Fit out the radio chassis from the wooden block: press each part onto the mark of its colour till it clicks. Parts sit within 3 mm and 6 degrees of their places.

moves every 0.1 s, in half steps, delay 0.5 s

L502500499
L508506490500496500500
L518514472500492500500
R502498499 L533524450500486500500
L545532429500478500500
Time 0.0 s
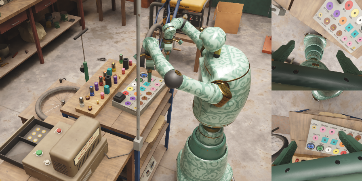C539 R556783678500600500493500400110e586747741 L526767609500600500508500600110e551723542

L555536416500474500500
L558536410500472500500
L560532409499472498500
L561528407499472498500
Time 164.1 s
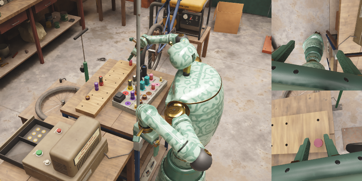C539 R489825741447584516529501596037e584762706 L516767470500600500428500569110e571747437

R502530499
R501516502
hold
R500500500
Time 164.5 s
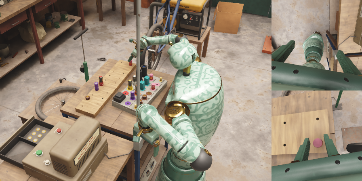C539 R489830741447584516529500596037e583764705 L516767470500600500428500569110e571747437

hold
R502498499500500500463
hold
R500500500
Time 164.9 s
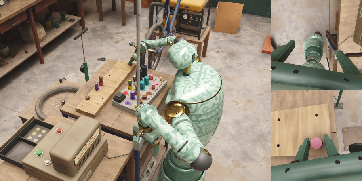C539 R489835741447584516529500596037e582766705 L516767470500600500428500569110e571747437

hold
R500488500
R502468499
R502440499
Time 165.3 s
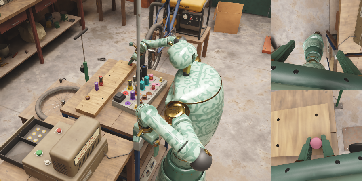C539 R489835741447584516529500596024e582766705 L516767470500600500428500569110e571747437

R502416499
R499400498
R500396497
R512408483500494500500
R533432454500480500500
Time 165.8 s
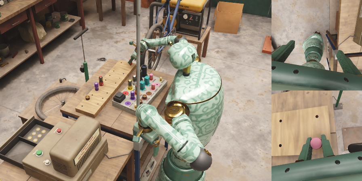C539 R489829741447584516529500596024e583764706 L516767470500600500428500569110e571747437

R550458431500470500500
R558476418499464498500
R561488412497462500500
R560494411497462500500
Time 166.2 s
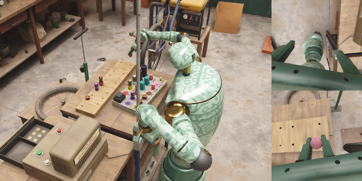C539 R489811741447583516529500596024e586760706 L516767470500600500428500569110e571747437

R563496411498460501500
R563498411500460500500
R563500411499462498500e558522483 Le500502500
R563502411499462498500
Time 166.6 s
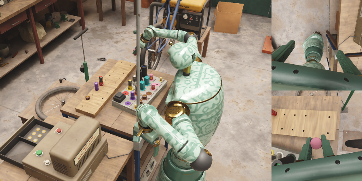C539 R501802724445584503505500600024e602759705 L516767470500600500428500569110e571747437

R563504411497460500500
R564506413497460500500
R564506413499462498500
R564510413499462498500
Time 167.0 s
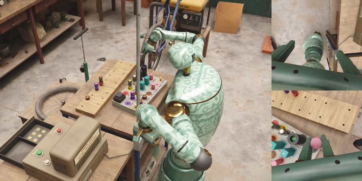C539 R514801706446584489479499598024e616762702 L516767470500600500428500569110e571747437

R562518414497462500500e543516474
R560530418498464501500e542518473
R546550439500474500500e533512477
R524572469499486498500e516506488
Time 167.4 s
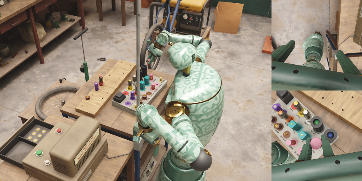C539 R527802689452584475453499588024e626766697 L516767470500600500428500569110e571747438

R505576491
R500564500
R501540502
hold
